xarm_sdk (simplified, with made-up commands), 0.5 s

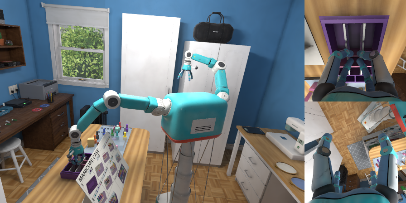R 394 -141 523, 0 0 -100, 0 100 0, 126, tips 0 -73 123, 72 0 123, 0 72 123, -72 0 123. L 32 800 61, -1 1 -100, -33 94 1, 16, tips 0 15 123, 15 0 123, 0 -15 123, -14 0 123. Base. Camera -978 747 824, 87 -37 -33, -36 -93 8
right.set_servo_cartesian([394.2, -141.2, 523.4, 179.9, -0.1, -180.0])
right.set_gripper_position(850)
right.move_thumb(0.0, -72.6, 123.2)
right.move_index(72.4, 0.0, 123.3)
right.move_middle(0.0, 72.4, 123.3)
right.move_ring(-72.4, 0.0, 123.3)
left.set_servo_cartesian([32.5, 799.7, 61.4, 179.4, -0.6, -160.9])
left.set_gripper_position(109)
left.move_thumb(0.0, 14.9, 122.7)
left.move_index(15.1, 0.0, 123.0)
left.move_middle(0.0, -14.7, 123.4)
left.move_ring(-13.9, 0.0, 123.1)
base.move(0.0, 0.0, 0.0)

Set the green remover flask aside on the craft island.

right.set_servo_cartesian([394.2, -141.0, 523.5, 179.9, -0.2, -180.0])
left.set_servo_cartesian([61.4, 775.4, 113.1, 179.3, -0.5, -164.5])
left.set_gripper_position(214)
left.move_thumb(0.0, 22.9, 122.9)
left.move_index(22.6, 0.0, 123.0)
left.move_middle(0.0, -23.0, 123.5)
left.move_ring(-22.5, 0.0, 123.2)
base.move(0.1, 0.0, 0.0)
